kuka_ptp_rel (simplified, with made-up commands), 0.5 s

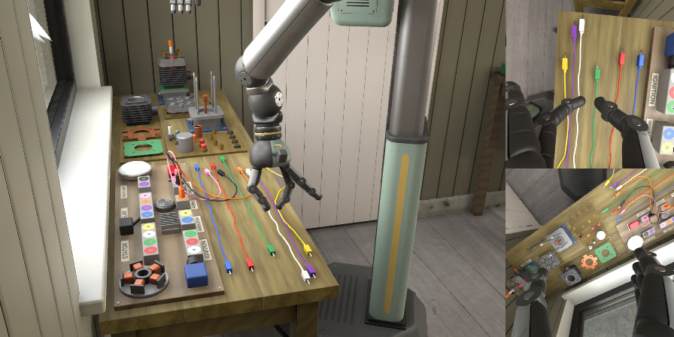R joints 127 -2 -118 79 -69 42 80, 547 40 454, 0 0 -100, 0 100 0, 126, tips 0 -75 145, 23 74 147, 0 74 147, -23 74 147. L joints 53 95 -104 119 -56 -32 -42, 184 543 97, -14 27 -95, 89 45 0, 13, tips 0 16 145, 23 -101 131, 0 -14 146, -23 -102 130. Torso joints 909. Base. Camera -32 1587 686, 22 -88 -43, -97 -24 -1

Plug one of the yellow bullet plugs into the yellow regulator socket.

R: PTP_REL {A1 -0.12, A2 -0.13, A3 -0.24, A4 -0.39, A5 0.06, A6 0.16, A7 -0.27}
L: PTP_REL {A1 -7.57, A2 3.60, A3 -7.27, A4 -0.33, A5 18.14, A6 -2.39, A7 -9.71}
L: GRIP(13.3)
